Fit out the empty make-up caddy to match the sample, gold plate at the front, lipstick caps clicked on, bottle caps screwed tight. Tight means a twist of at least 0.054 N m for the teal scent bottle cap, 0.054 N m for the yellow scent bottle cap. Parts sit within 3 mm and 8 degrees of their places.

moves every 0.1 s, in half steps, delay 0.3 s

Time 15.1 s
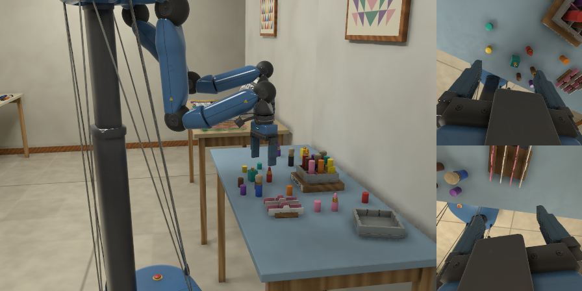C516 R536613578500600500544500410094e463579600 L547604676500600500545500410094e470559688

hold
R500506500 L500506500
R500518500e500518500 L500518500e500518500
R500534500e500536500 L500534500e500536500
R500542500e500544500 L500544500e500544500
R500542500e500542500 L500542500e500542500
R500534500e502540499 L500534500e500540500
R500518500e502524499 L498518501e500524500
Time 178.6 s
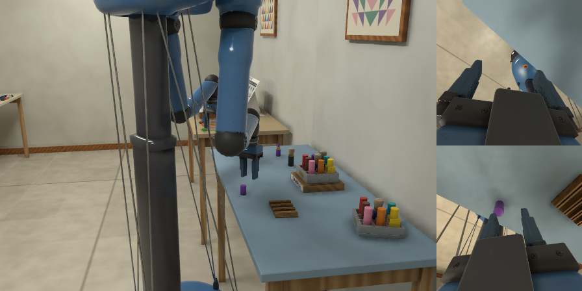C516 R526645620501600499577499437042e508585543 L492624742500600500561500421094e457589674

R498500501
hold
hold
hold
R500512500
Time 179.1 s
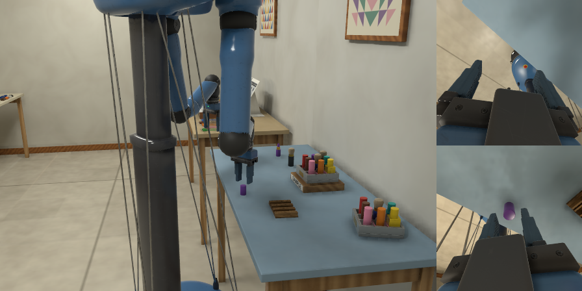C516 R523649623500600500577500437042e510586544 L492624742500600500561500421094e457589674

R500524500
R500530500
R500532500500500500472
R500524500
R500512500
R500504500
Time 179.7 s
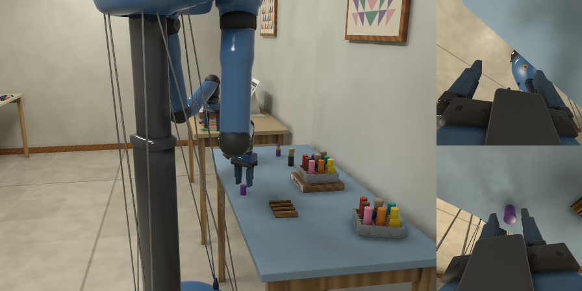C516 R523653623500600500577500437042e510586545 L492624742500600500561500421094e457589674

hold
hold
hold
hold
R500478500
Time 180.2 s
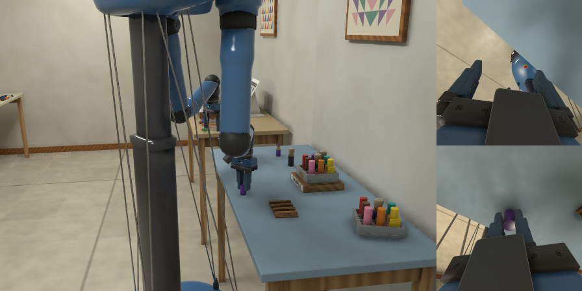C516 R523657623500600500577500437023e510586545 L492624742500600500561500421094e457589674

R505450502
R527424505
R549408510
R559402511
R555404513
R535426508
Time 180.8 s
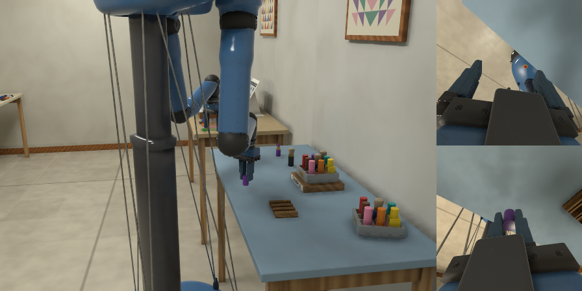C516 R525647624500600500577500437023e509586545 L492624742500600500561500421094e457589674

R514452502
R503476501
R500492500
hold
hold
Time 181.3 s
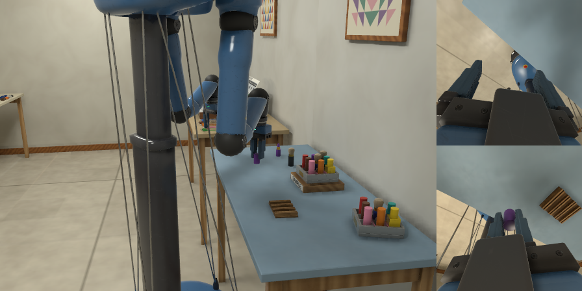C516 R536625626500600500577500437023e507588554 L492624742500600500561500421094e457589674

B501501501
B505507508
B513517521
B521528534
B527537544
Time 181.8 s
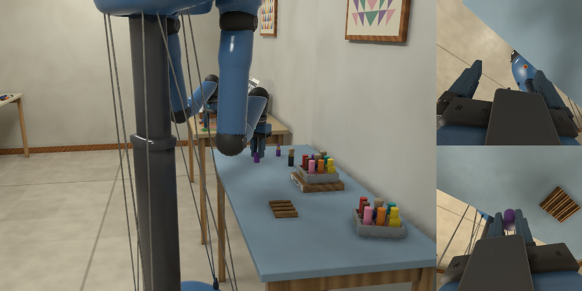C516 R536624626500600500578500437023e507589555 L492624742500600500561500421094e457589674

B530543549
B530543549
B526538545
B520529535
B512517522
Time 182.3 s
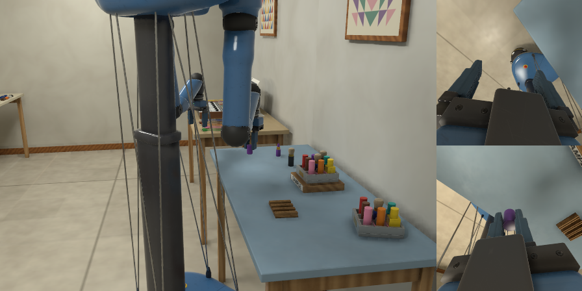C516 R532625655500600500585500448023e512588581 L473624764500600500571500430094e446589692

hold
hold
hold
hold
hold
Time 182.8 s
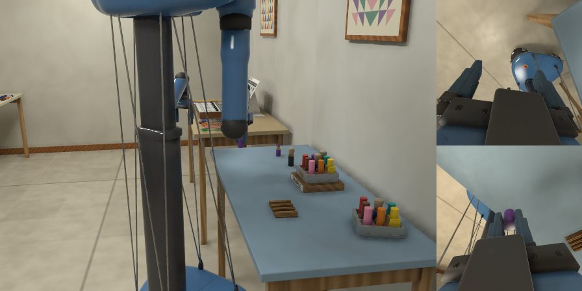C516 R524624678500600499590499457023e513589603 L453625780500600499578499438094e436589706

R496498506
hold
hold
hold
hold
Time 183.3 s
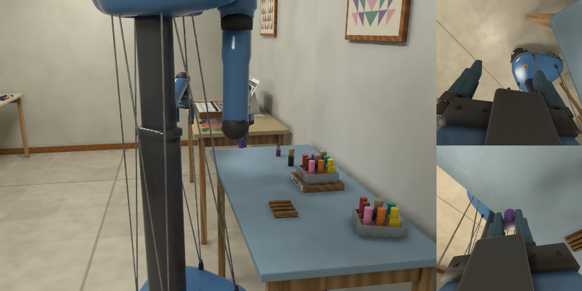C516 R524624678500600500590500457023e513589602 L454625780500600500578500438094e436589705

R511520513500502500500
R522540532500504500500
R540540559500508500500
R558528579500512500500
R570514590502514499500
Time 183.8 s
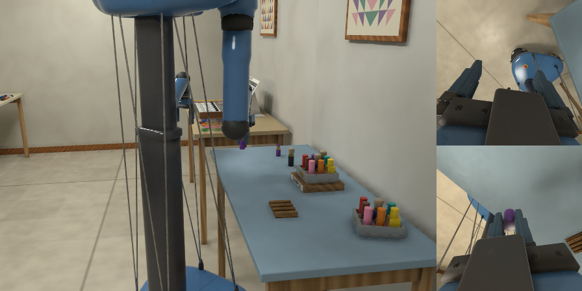C516 R525626678500600500590500457023e513589603 L454624779500600500578500438094e436589705

R574504598502516499500
R575498599501516497500
R574496598501514497500
R572498598500514500500
R573498600500516500500
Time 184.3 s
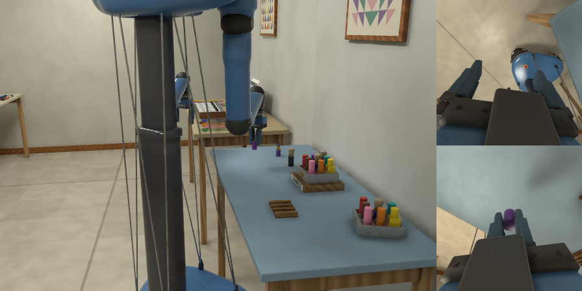C516 R541633700499600500585501447023e518590625 L454624780500600500578500438094e436589705

R575498599502516499500
R574498598502516499500
R569502593502514499500
R564510587502512499500
R547520564501510497500
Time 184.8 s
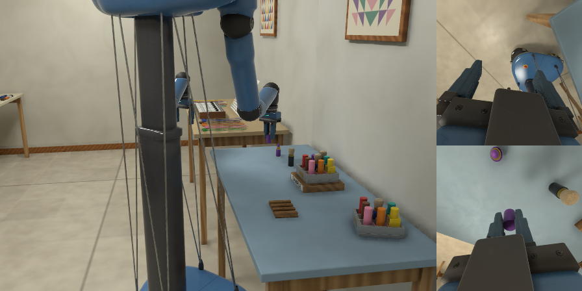C516 R563633730499600499575500434023e530583654 L454624780500600500578500438094e436589705

R528526540501508497500
R513520518
hold
hold
hold
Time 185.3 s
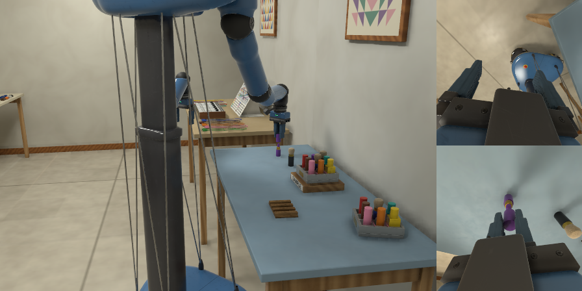C516 R577638747500600499568499427023e542568675 L454624780500600500578500438094e436589705

hold
hold
R498500501
R498500501
hold
hold
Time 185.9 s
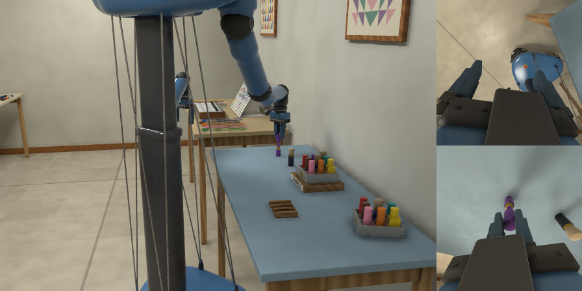C516 R577638747500600500568500427023e543567676 L454624780500600500578500438094e436589705

R500506500
R500514500
R500522500
R502528499
R502532499
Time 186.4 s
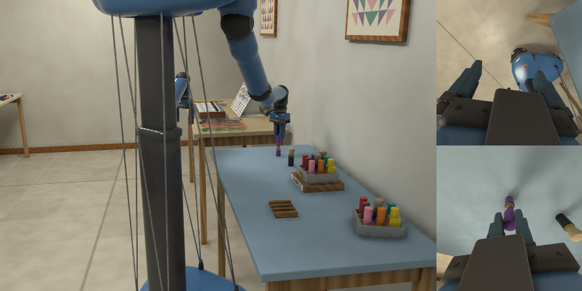C516 R577639747500600500568500427023e543567676 L454624780500600500578500438094e436589705

R499532498
R497528495
R497522493
R497518493
hold
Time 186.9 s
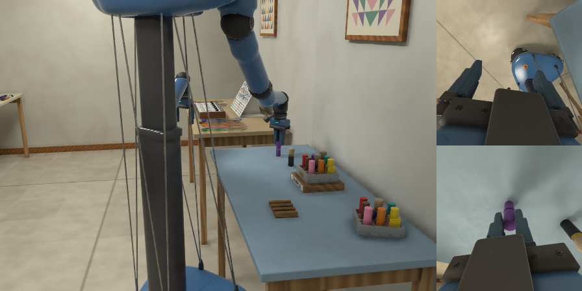C516 R577647747500600499568500427023e544564679 L454624780500600500578500438094e436589705

hold
hold
R497494495
R499468494
R508430494
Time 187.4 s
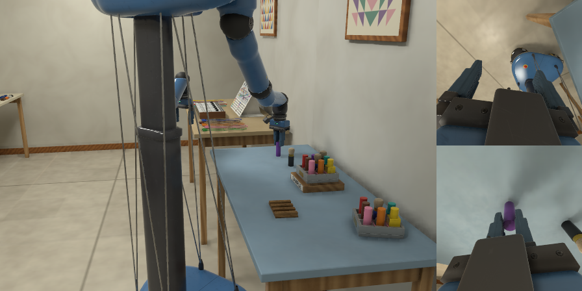C516 R577648747501600500568500427023e544564679 L453624779500600500578500438094e436589705

R516408483
R535406458
R560418435
R576450419
R584480408
